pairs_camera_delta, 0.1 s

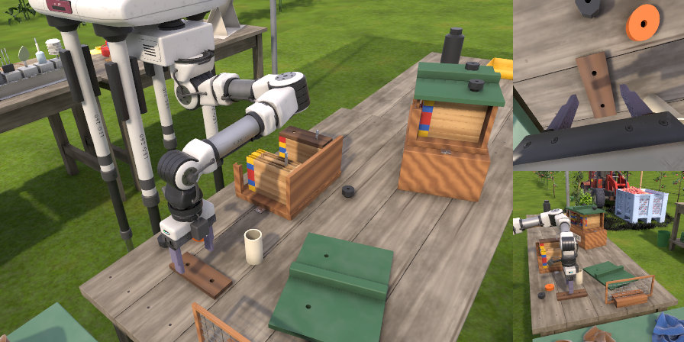R -136 188 874, 5 85 53, 64 -43 63, 76. Base. Camera 672, -5 -85 -53

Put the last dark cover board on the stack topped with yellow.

position x=+1 y=+11 z=+5 | base forward=+0 left=+0 turn_left=+0.0
